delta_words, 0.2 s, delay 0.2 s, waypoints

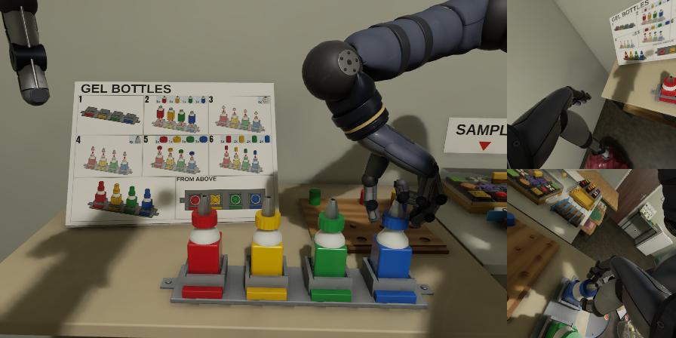R 204 228 504, 0 100 0, 100 0 -9, 41, tips 15 19 125, 23 75 126, 7 74 125, -10 40 66, -22 39 59. L -179 28 284, 0 100 0, 75 0 -66, 96, tips 15 12 123, 21 -106 124, 4 -106 125, -13 -107 122, -28 -104 102. Base. Camera 351, 1 31 95, 100 -2 0

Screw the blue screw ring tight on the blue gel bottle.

R down 1 cw 1 close 25t500507500i500493500m500491500r500500500l501501499 L near 1 B500500500
